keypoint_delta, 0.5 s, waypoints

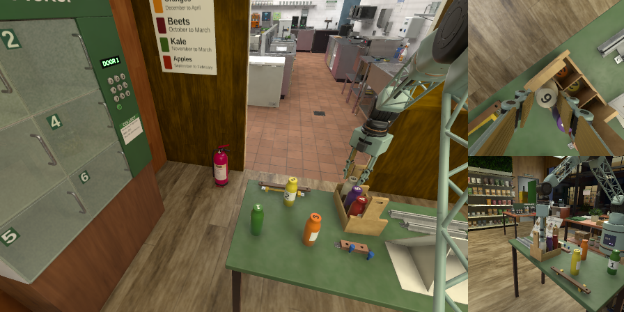R 556 638 735, 0 100 0, 54 0 -84, 48. Base. Camera 814, 0 57 82, 100 0 0

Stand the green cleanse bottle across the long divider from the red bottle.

R487451496484500499518500500 B500500500
